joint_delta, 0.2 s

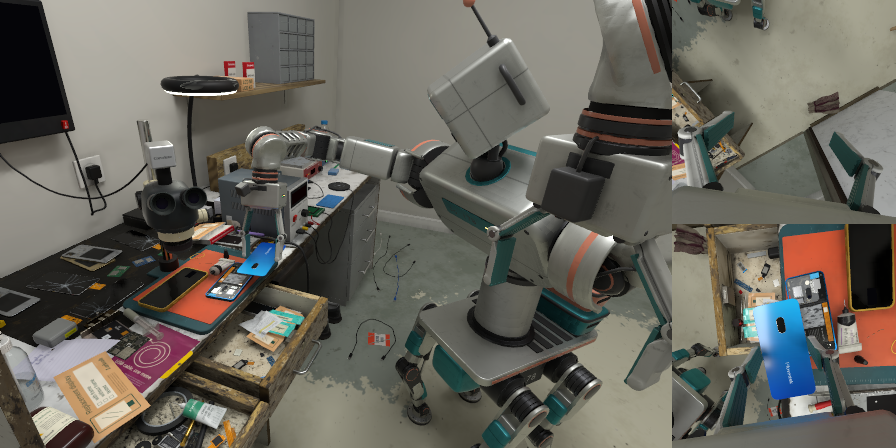R joints 136 43 -86 94 -113 103 148, 712 -213 180, 14 21 -97, 80 -60 -2, 74. L joints 17 132 44 85 -103 138 152, 569 437 414, 0 0 -100, 0 100 0, 144. Torso joints 77. Camera 894 608 654, -39 -82 -43, -91 41 3

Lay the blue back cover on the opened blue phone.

R473439494409486468480498 L500500500499500501499500
